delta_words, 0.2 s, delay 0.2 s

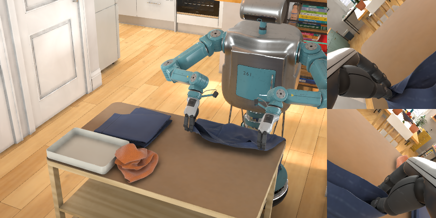R 121 968 1620, -4 100 -8, -43 -9 -90, 0, tips 14 40 125, 21 51 126, 4 51 125. L 413 967 1482, -3 100 -8, 43 9 90, 0, tips 15 -44 126, 22 -58 126, 4 -54 126. Base. Camera 1829, 0 47 88, 100 0 0

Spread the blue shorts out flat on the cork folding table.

R right 0t503516494i499489496m500495498 L right 0 tipaway 0t501483494i499510496m501506497 B500500500
